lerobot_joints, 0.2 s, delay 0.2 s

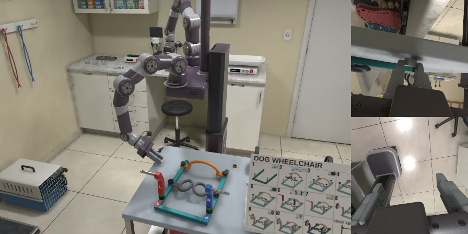R joints 42 3 27 117 0 33 -42, 279 -386 334, 0 0 -100, 0 -100 0, 94. L joints 46 80 30 74 -48 51 3, 93 411 22, -81 -1 -59, 0 -100 1, 21. Torso joints 915. Base. Camera -381 1587 898, 27 -85 -44, -96 -29 -2
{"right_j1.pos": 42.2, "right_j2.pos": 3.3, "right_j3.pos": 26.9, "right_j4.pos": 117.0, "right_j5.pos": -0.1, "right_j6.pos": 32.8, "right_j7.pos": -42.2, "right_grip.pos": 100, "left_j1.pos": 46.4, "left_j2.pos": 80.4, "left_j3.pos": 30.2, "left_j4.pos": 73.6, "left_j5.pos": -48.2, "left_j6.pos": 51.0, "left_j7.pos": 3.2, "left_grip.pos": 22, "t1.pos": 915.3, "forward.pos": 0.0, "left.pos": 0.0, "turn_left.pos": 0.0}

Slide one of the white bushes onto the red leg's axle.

{"right_j1.pos": 42.3, "right_j2.pos": 3.3, "right_j3.pos": 26.9, "right_j4.pos": 117.0, "right_j5.pos": -0.1, "right_j6.pos": 32.8, "right_j7.pos": -42.2, "right_grip.pos": 100, "left_j1.pos": 47.0, "left_j2.pos": 74.1, "left_j3.pos": 32.5, "left_j4.pos": 78.2, "left_j5.pos": -49.5, "left_j6.pos": 49.7, "left_j7.pos": 7.6, "left_grip.pos": 0, "t1.pos": 915.3, "forward.pos": 0.0, "left.pos": 0.0, "turn_left.pos": 0.0}
